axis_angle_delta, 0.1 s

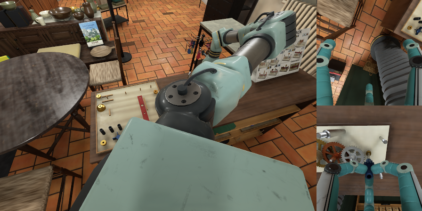R -30 -762 115, 0 0 -100, -99 -15 0, 8, tips 0 -13 132, 11 6 132, -10 6 132. L 487 56 375, 0 0 -100, 0 -100 0, 142, tips 0 82 147, 71 -41 147, -71 -41 147. Base. Head -71 53. Camera 47 -74 653, 19 -57 -80, -95 -33 0

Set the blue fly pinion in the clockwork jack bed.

right position: -0.1 0.0 -2.2; rotation: -0.99 0.15 0.06 0.1; gripper: 0.0; thumb: 0.0 0.6 -0.4; index: -0.9 -0.6 -0.7; middle: 0.8 -0.5 -0.6
left position: 0.0 0.0 0.0; rotation: -0.80 -0.60 -0.03 0.1
base: 0.0 0.0 0.0
